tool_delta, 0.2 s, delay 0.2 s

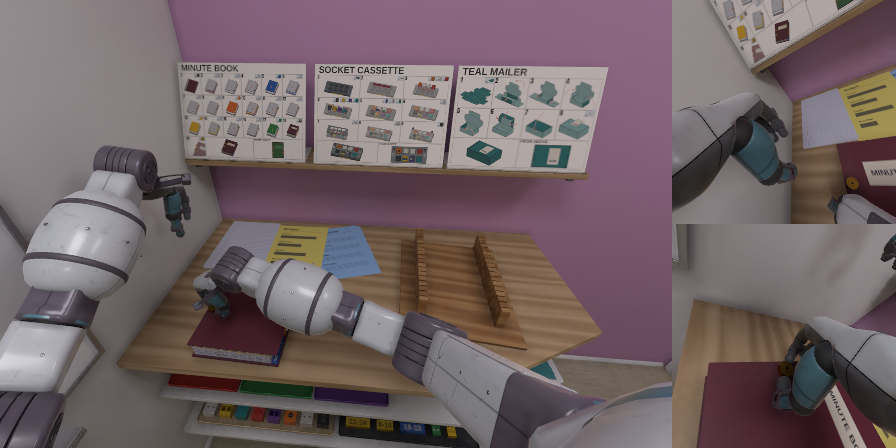R -345 683 580, -5 100 5, -76 -7 64, 15, tips 24 33 133, 26 83 135, 9 54 93. L -421 455 684, -1 100 6, 25 6 -97, 52, tips 21 -22 153, 30 -94 154, 6 -94 154. Base. Head -26 34. Camera 737, 0 56 83, 100 0 0

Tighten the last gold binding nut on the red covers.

R502500500500500500496t500503500i500496500m500500500 L500500500500500500501t500500500m500500500 B500500500
